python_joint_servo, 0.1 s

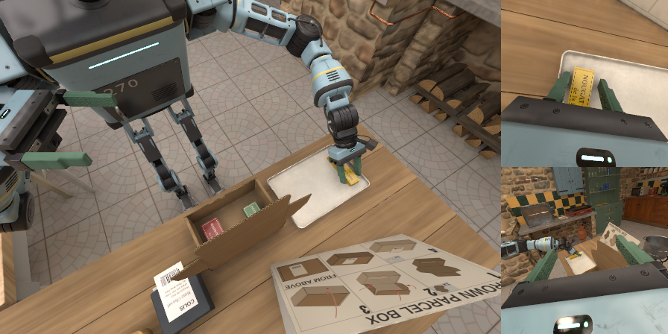R joints 72 32 -13 137 -109 66 8, 437 -92 1243, 50 86 -7, 86 -50 10, 110. L joints 75 60 -66 80 -119 40 20, 627 458 806, 61 -4 -79, -7 -100 -1, 53. Torso joints 430. Camera 747 -5 1508, -42 24 -88, 53 85 -2
right.servo_j([1.251, 0.550, -0.219, 2.390, -1.896, 1.158, 0.138])
right.gripper.move(0.110)
left.servo_j([1.306, 1.055, -1.154, 1.394, -2.081, 0.699, 0.353])
left.gripper.move(0.053)
torso.move(0.430)

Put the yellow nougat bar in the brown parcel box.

left.servo_j([1.301, 1.051, -1.154, 1.389, -2.085, 0.693, 0.354])
